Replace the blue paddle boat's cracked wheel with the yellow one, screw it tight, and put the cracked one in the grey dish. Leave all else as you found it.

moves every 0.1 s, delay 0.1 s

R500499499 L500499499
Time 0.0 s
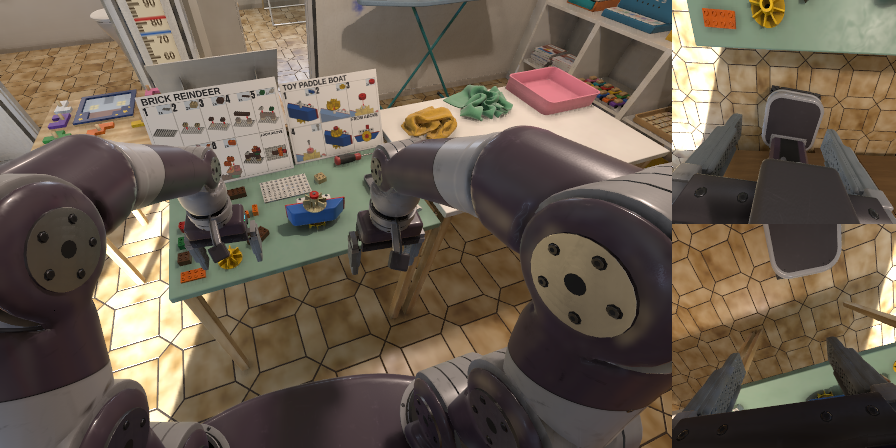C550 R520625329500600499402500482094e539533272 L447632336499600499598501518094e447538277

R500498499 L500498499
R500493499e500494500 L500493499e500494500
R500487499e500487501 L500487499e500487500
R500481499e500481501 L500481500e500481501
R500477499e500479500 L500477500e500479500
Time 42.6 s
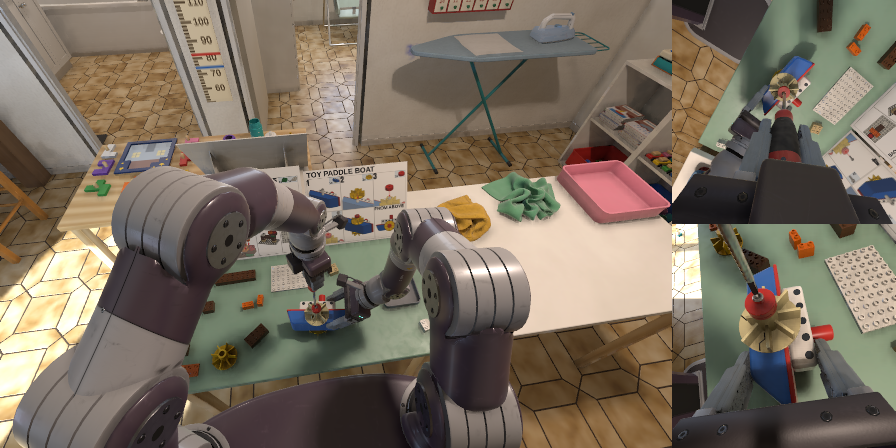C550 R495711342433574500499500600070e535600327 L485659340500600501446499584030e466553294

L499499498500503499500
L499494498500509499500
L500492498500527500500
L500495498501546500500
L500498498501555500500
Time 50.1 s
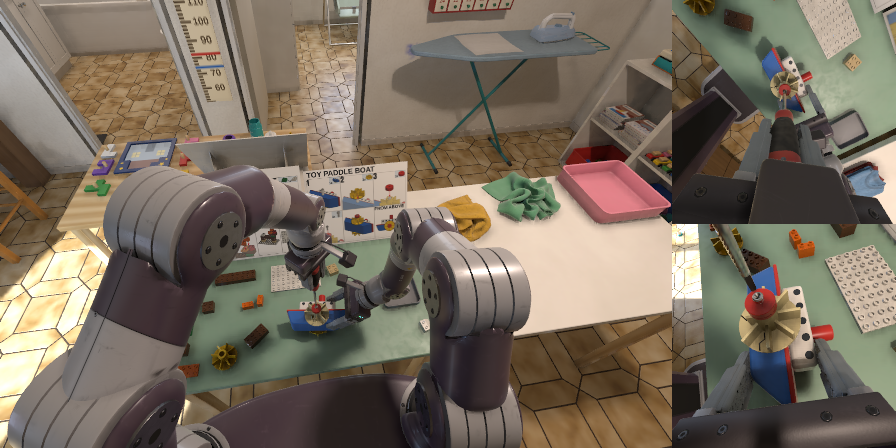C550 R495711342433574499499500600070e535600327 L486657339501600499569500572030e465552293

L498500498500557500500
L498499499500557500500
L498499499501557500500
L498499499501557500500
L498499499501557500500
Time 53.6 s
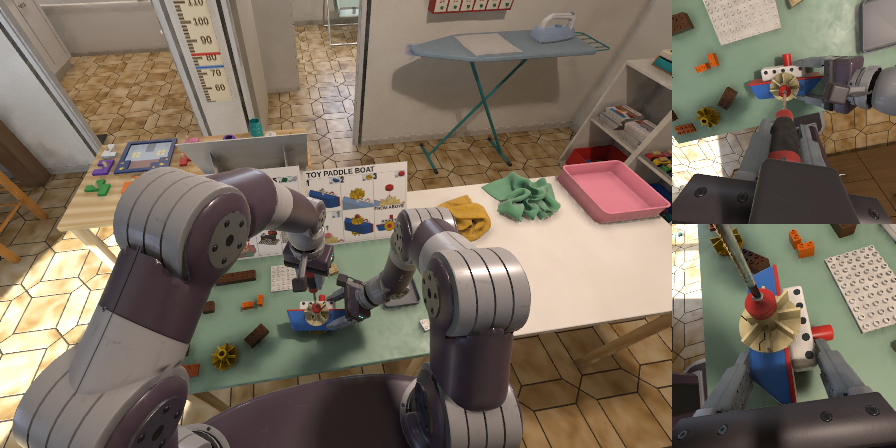C550 R495711342433574500499500600070e535600327 L485660339500600499598500480030e466554295

L501502499500441499500
L501502499500441499500
L500502500500442499500
L500502500500442500500
L500502500500441500500
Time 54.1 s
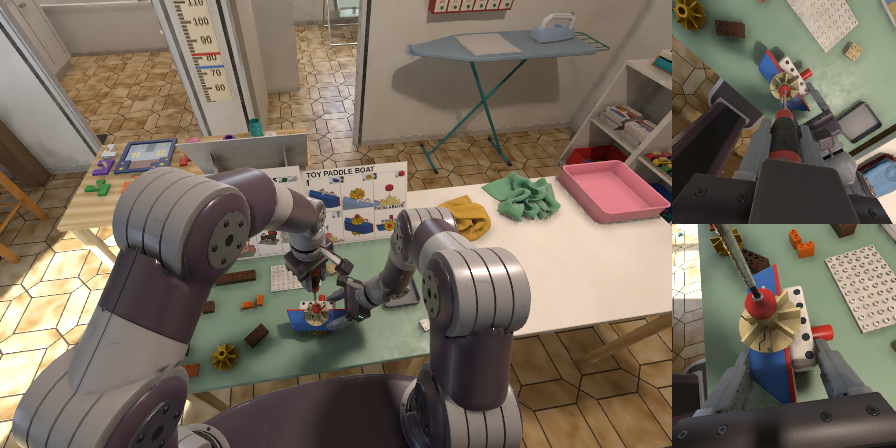C550 R495711342433574500499500600070e535600327 L486660340501600499565500576030e465553295

L500502500500441500500
L499502500500442500500
L499502500500441500500
L499502500500445500500
L499502499500465500500
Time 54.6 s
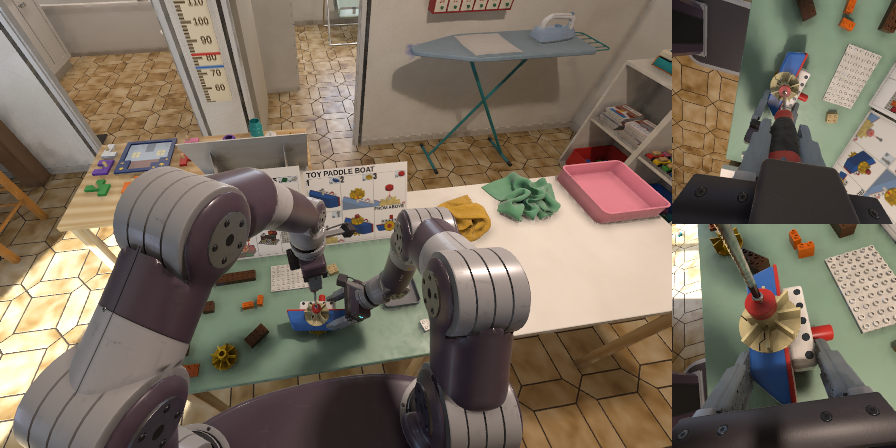C550 R495711342433574500499500600070e535600327 L486660340501600501465500594030e466553295

hold
L499502499500497500500
hold
L499501498500500500500
L499496498501503500500
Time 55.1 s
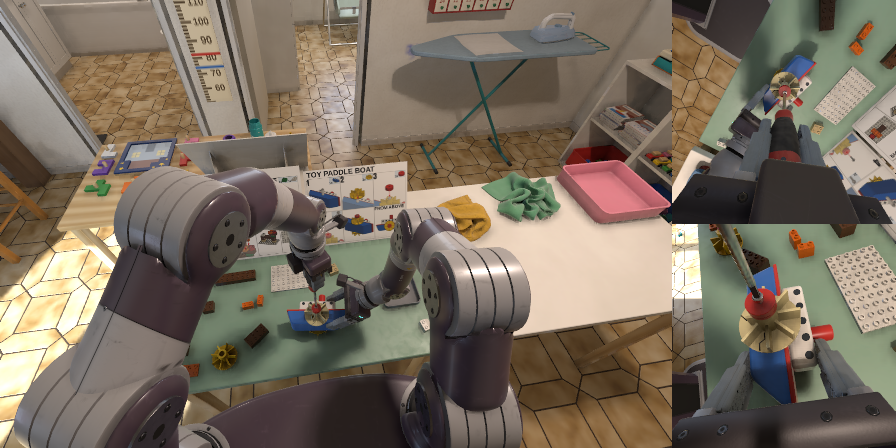C550 R495711342433574500499500600070e535600327 L486660340501600501446500584030e466553295

L499491498500510500500
L500490498500528500500
L500495498500546500500
L500499497500555501500
L500499497500556500500
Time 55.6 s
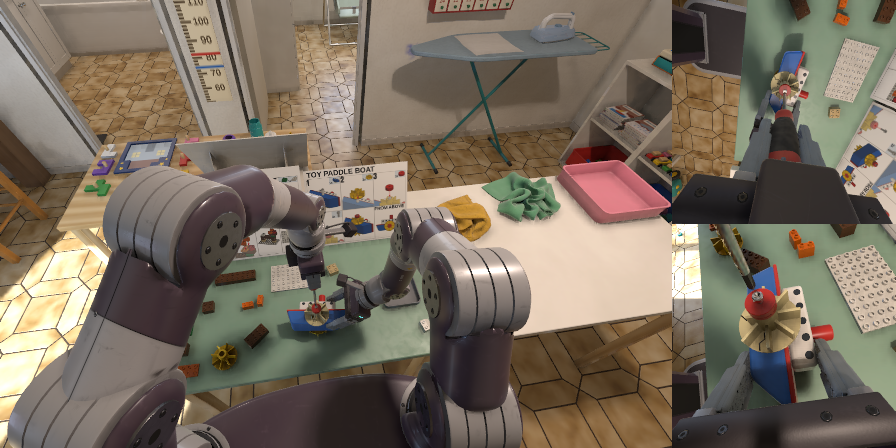C550 R495711342433574500499500600070e535600327 L486657340501600500493500600030e465552293

L499499497500557500500
L498499497501557500500
L498499497501557500500
L499499498500557500500
L499499499500557500500
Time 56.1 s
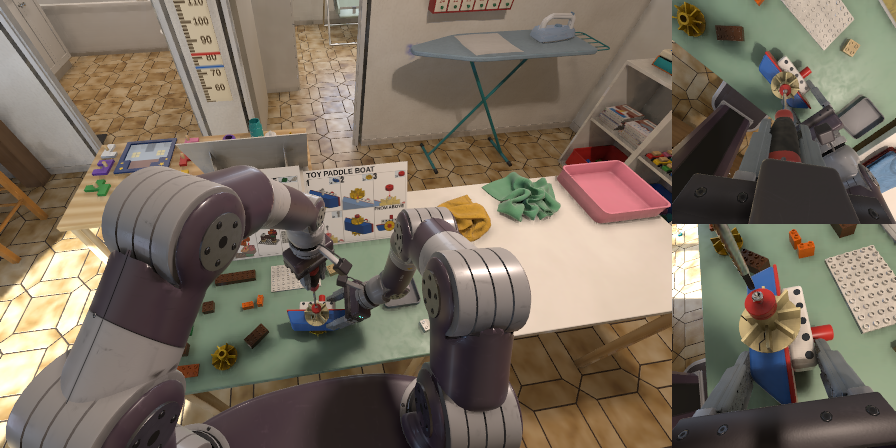C550 R495711342433574500499500600070e535600327 L485657339501600499583500556030e465552293

L498500499500557500500
L497500498501557501500
L498499499501557501500
L498499499501557500500
L498499500500557500500
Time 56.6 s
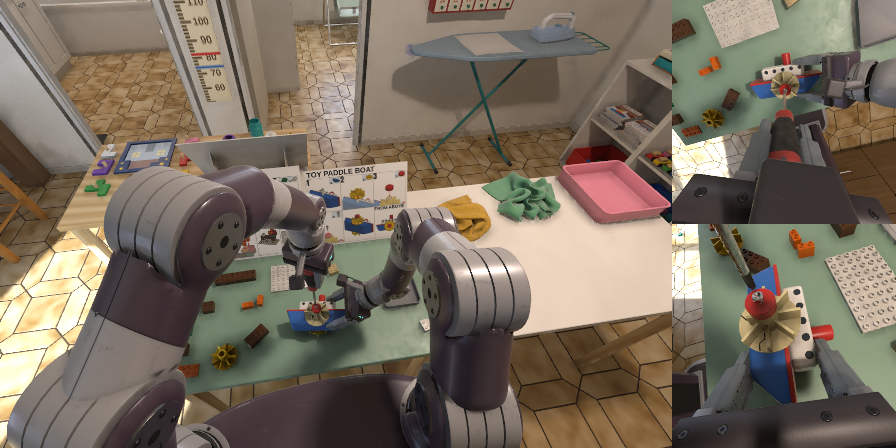C550 R495711342433574500499500600070e535600327 L485657339499600499590500456030e465552293

L498499500500557500500
L499499500501557501500
L499500500501557500500
L499499501501557500500
L500499501501557500500
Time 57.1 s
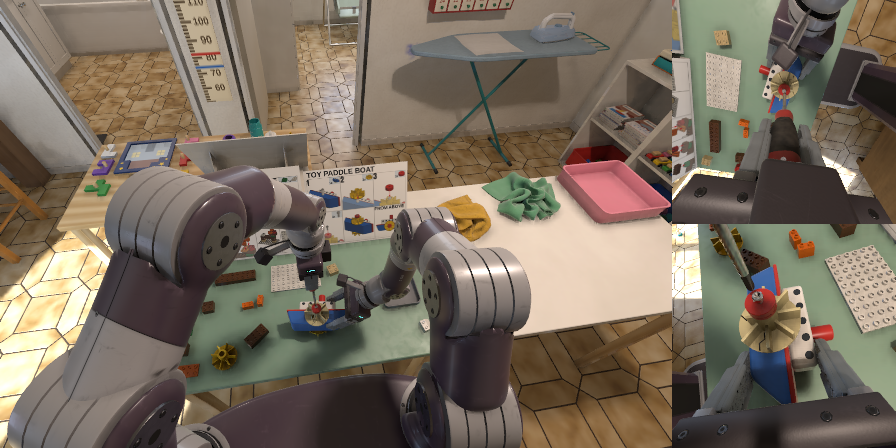C550 R495711342433574500499500600070e535600327 L484658340499600499507500400030e465552293

L500499501501557500500
L500499500501557501500
L500499500501557501500
L501499499500557500500
L501500499500554500500
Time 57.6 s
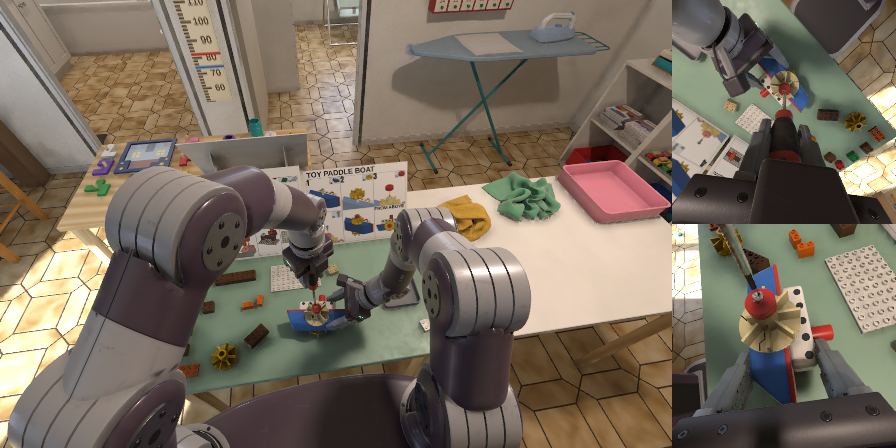C550 R495711342433574500499500600070e535600327 L484658340499600501417500444030e465552293

L500502500500534500500
L500505499
L500506499
L500505499501496500500
L498503498500477500500
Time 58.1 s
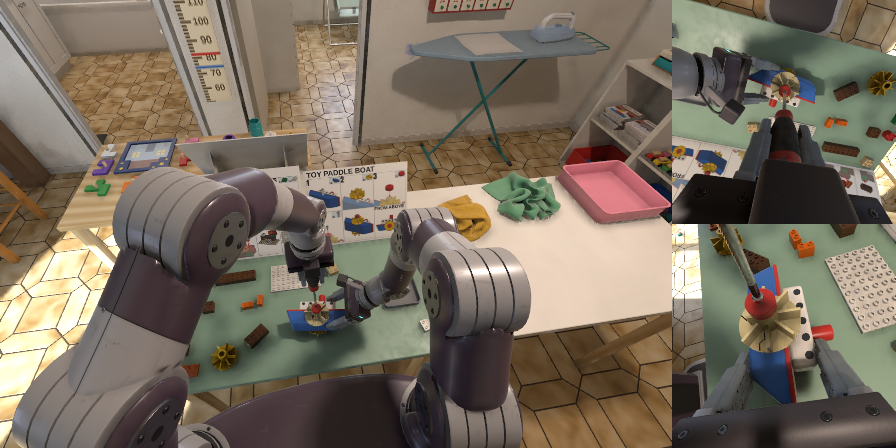C550 R495711342433574500499500600070e535600327 L485660341500600501402500481030e466553294

L498503498500456500500
L498503498500446500500
L498502497500443500500
L498502497500443500500
L498502497499443500500
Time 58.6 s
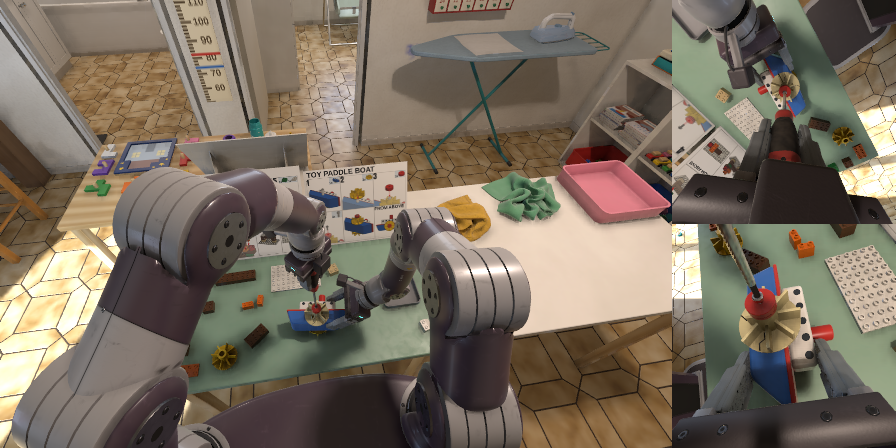C550 R495711342433574500499500600070e535600327 L484660340499600501448500415030e466553294

L499502497499443499500
L499502497499443500500
L500502497499443500500
L500502497500443500500
L500502497500442500500
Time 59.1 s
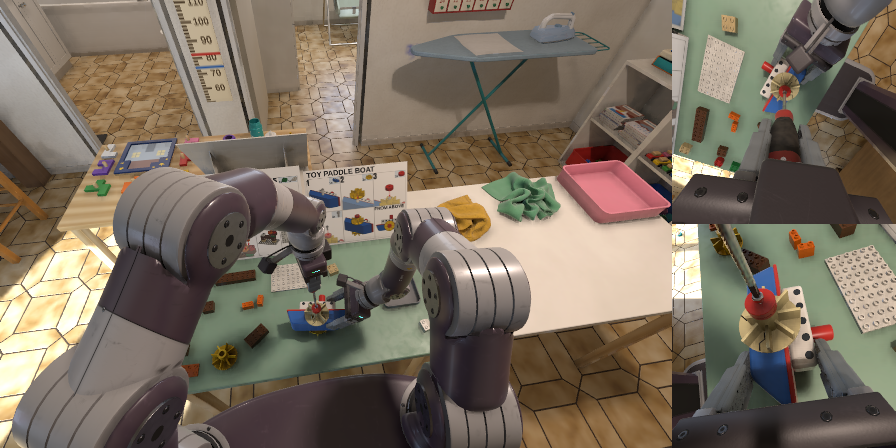C550 R495711342433574500499500600070e535600327 L484660340499600499546500411030e465554295

L500502498500442499500
L500502498499443499500
L501502498499443500500
L501502498500443500500
L501502498500443500500
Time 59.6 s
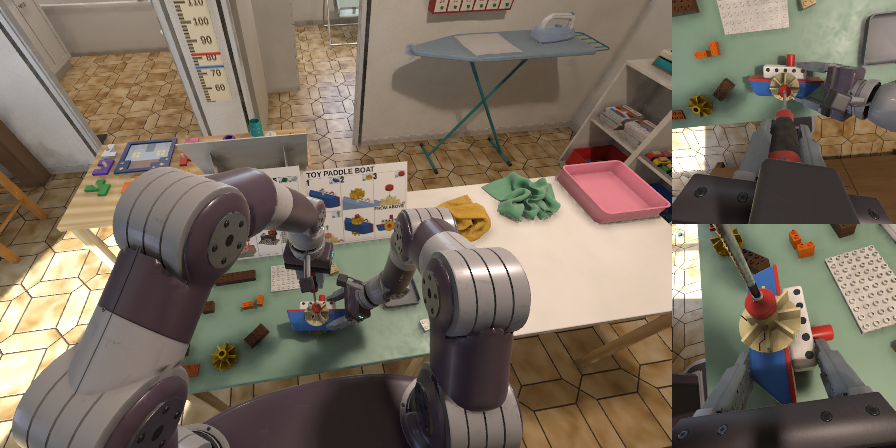C550 R495711342433574500499500600070e535600327 L485660339500600499600500495030e465553295

L500502499500443500500
L500502500499442500500
L500502500500442500500
L500502499500443500500
L500502499500444500500
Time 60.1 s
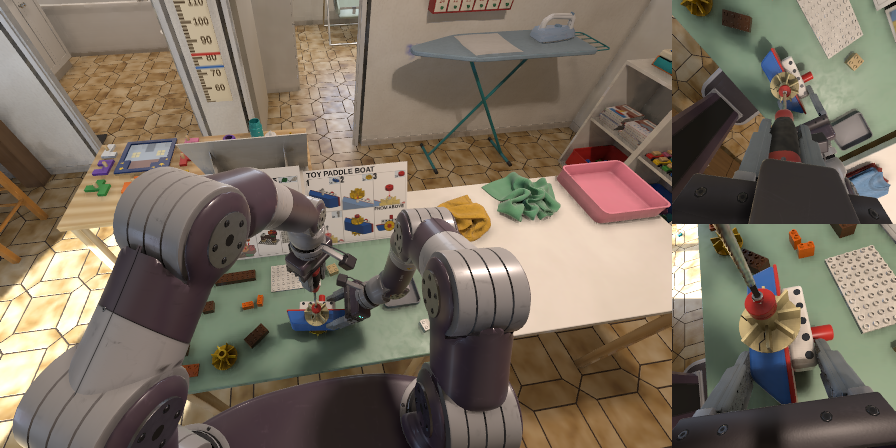C550 R495711342433574500499500600070e535600327 L486660340501600499554500584030e465553295

L499502500500443500500
L499502500500442500500
L499502500500442500500
L499502500500443500500
L498502500500447499500
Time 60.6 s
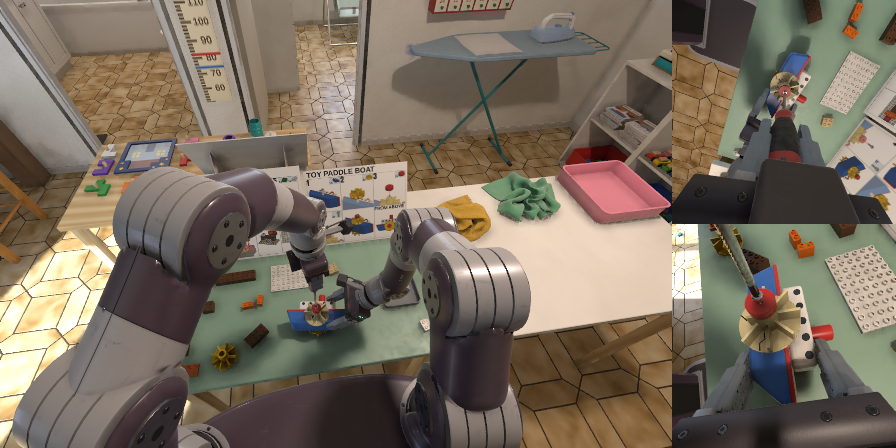C550 R495711342433574500499500600070e535600327 L486660340501600501455500590030e466553294

L498502499500466500500
L499502499500486500500
hold
hold
L499496498500502500500
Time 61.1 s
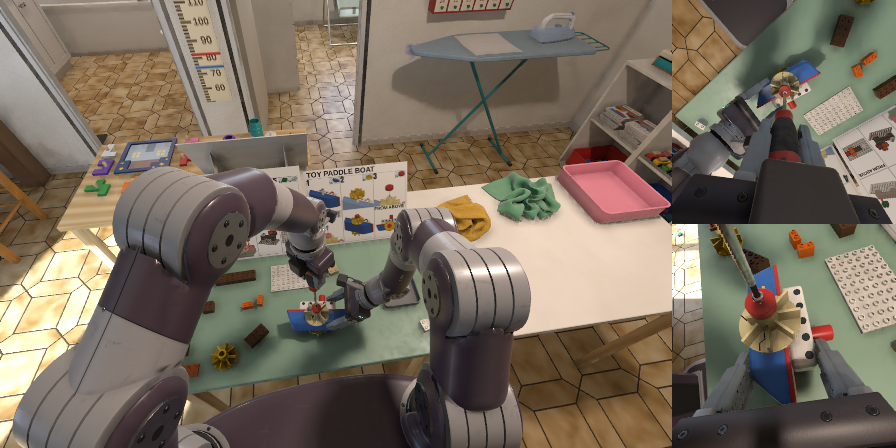C550 R495711342433574500499500600070e535600327 L486660341501600501424500565030e466553294

L499490498500504500500
L500485499500505500500
R499499499500500500525 L500485499500505500500
L500490499
L500495499500501500500
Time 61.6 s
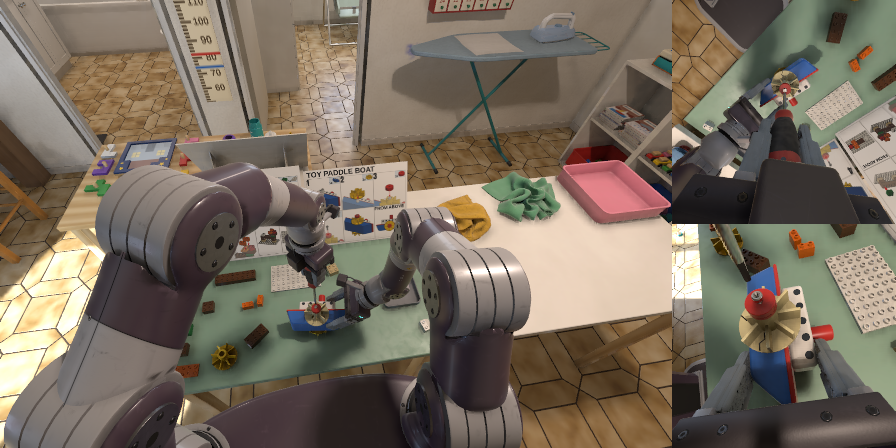C550 R495711342433574499499500600084e535600327 L486655340501600501429500570030e465551292

R500499499
R501496499 L495499498
R503482499 L475497491
R505467498501500499466 L454495484
R503464497502495498500 L442494480500499500500
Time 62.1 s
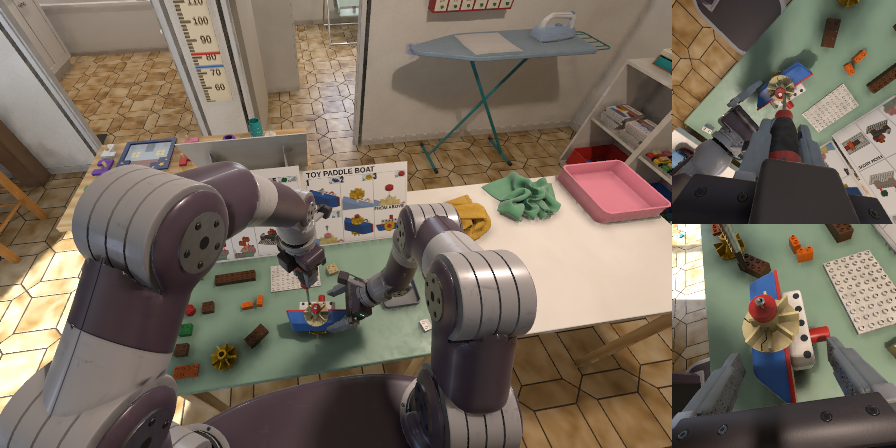C550 R496704341434575500499499600093e536593325 L476653337502600501429500570030e459548288

R500470496504489496500 L439494479
R496479497507481493500 L439495480500498501500
R494486497509475491500 L440495481
R493490496510471490500 L441494481500499502500
R493490496511471490500 L441494480499499502500
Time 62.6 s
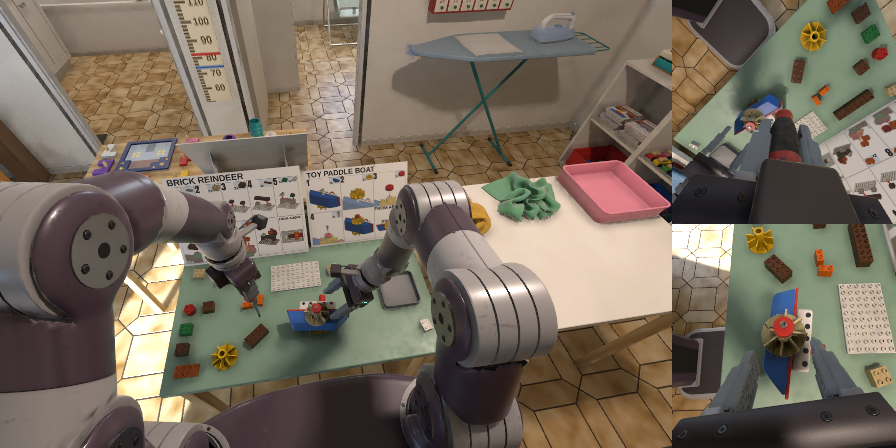C550 R496694341444582490469490595060e533582323 L448651329503600502427501569030e448543281

R493490496511471490500 L440494480
R493491496511471490500 L440494480500499502500
R493492498511472490500 L441494480500498502500
R494494498511472490486 L441495480
R494497499511472490500 L441495480
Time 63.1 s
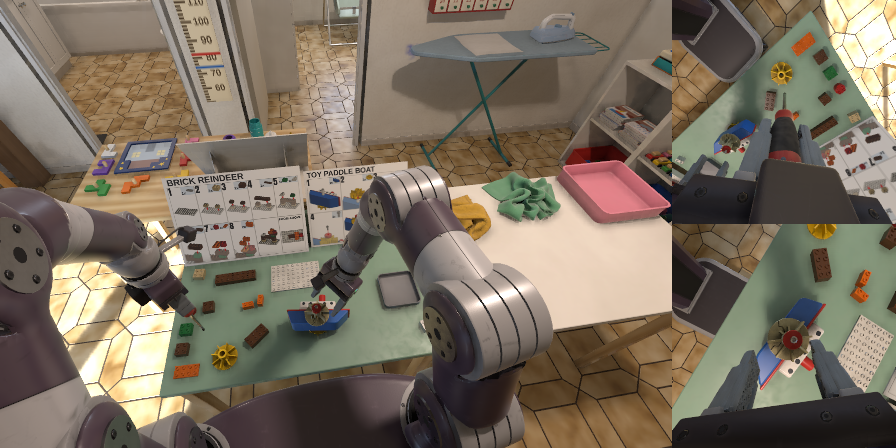C550 R492689340467593484424483562060e523574320 L417648319502600502426500567030e438541274

R493499499511472489500 L440494480499499502500
R493502499511472489500 L440494480499498502500
R493503499511471490500 L441494480
R493504499511472490500 L441494480500499501500
R494504499510474490500 L446494481500499501500
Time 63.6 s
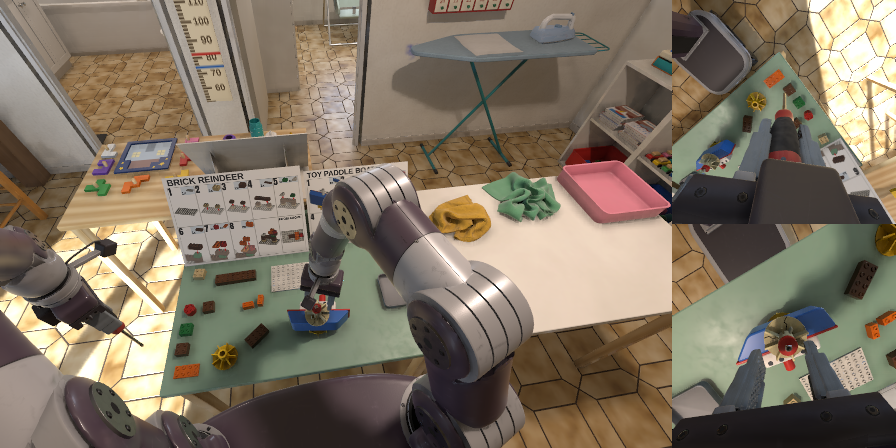C550 R488690340492599493401493512046e512571316 L387646309502600501425501566030e426543272

R496502500507483494500 L465496488
L487498495
hold
hold
hold
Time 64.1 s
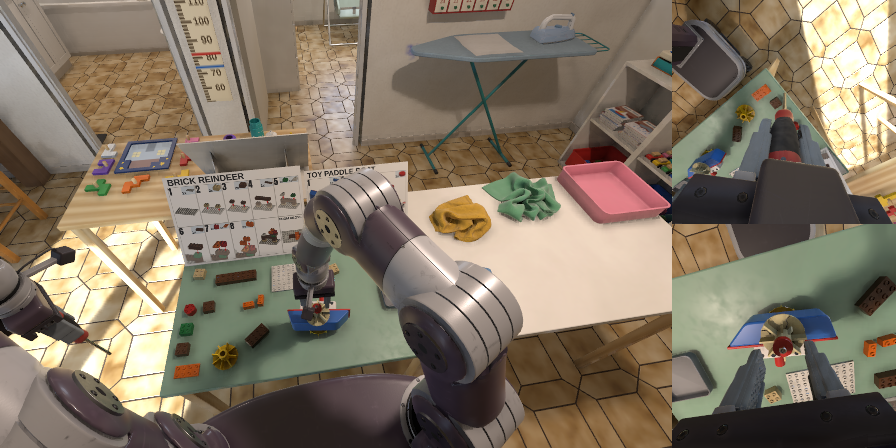C550 R487691340500600500400500491046e506571314 L374645305501600501424500565030e418545272

hold
R501508499
R502517499
R502517500
R501511500
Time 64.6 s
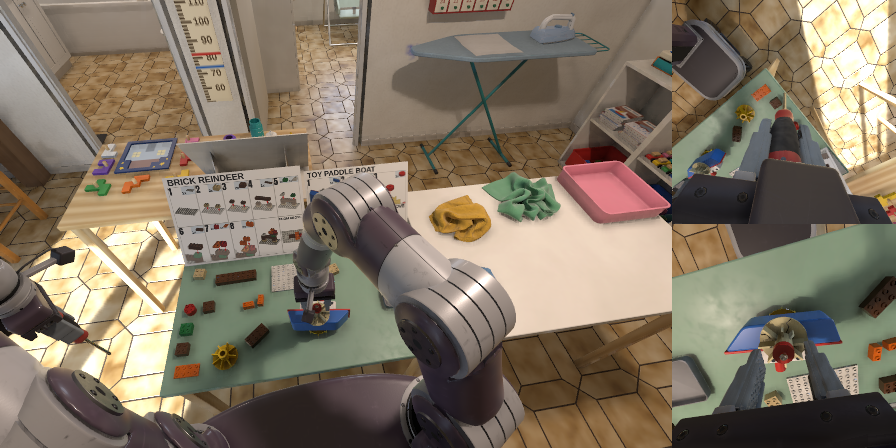C550 R487696340500600500400500492046e505574316 L374645305501600501424500565030e418545272

hold
R501500499
hold
R501500499500500500497
hold
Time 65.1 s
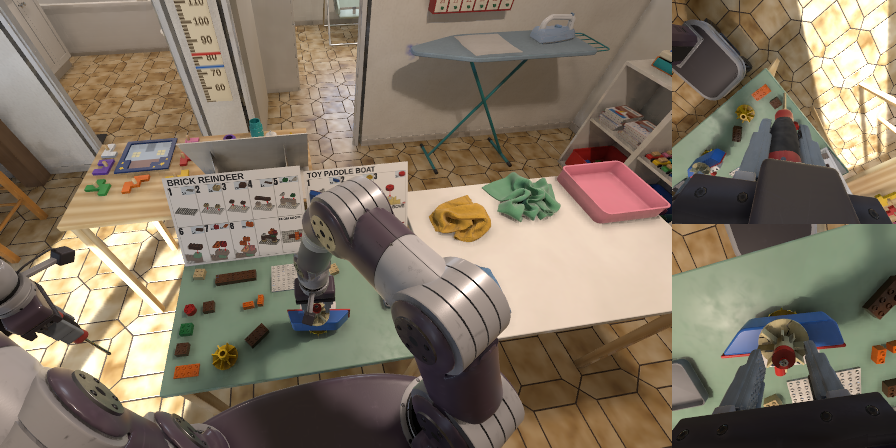C550 R487698340500600500400500492046e504576317 L374645305501600501424500565030e418545272

hold
hold
R501499499500500500497
hold
R501499499500500500497
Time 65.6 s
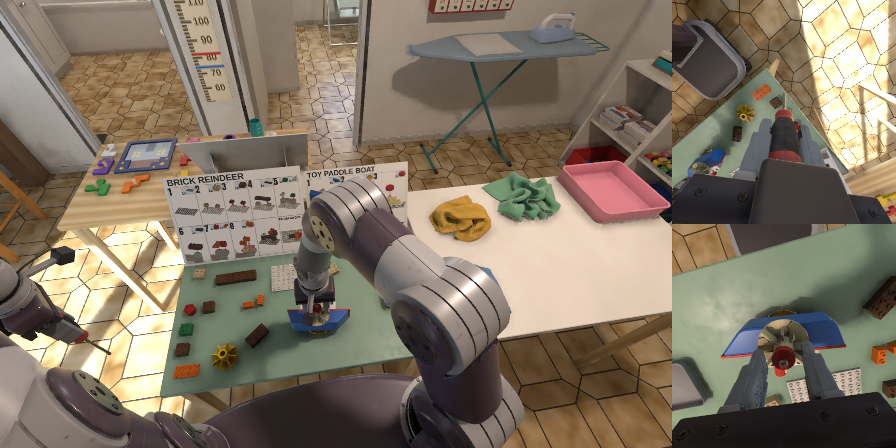C550 R487698340500600500400500492040e504576317 L374645305501600501424500565030e418545272

hold
R501499500500500500497
hold
R502499499500500500497
hold
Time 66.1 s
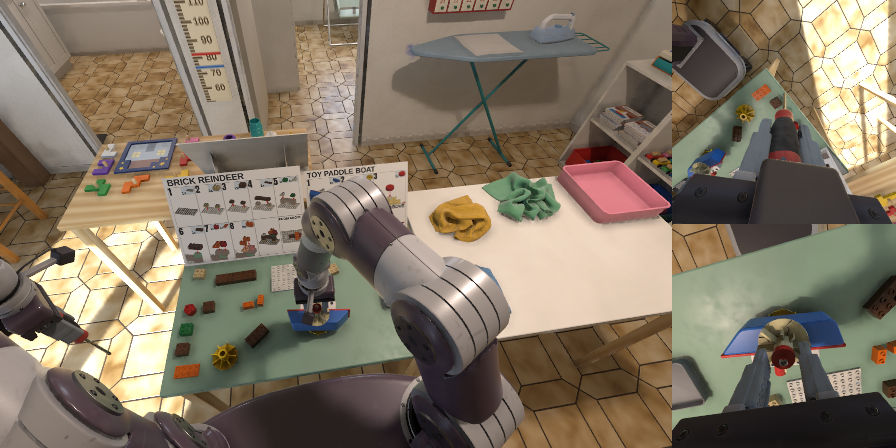C550 R487698340500600500400500492031e504576317 L374645305501600501424500565030e418545272

R501499499500500501497
hold
R501500500500500500497
hold
R501499499500500500497
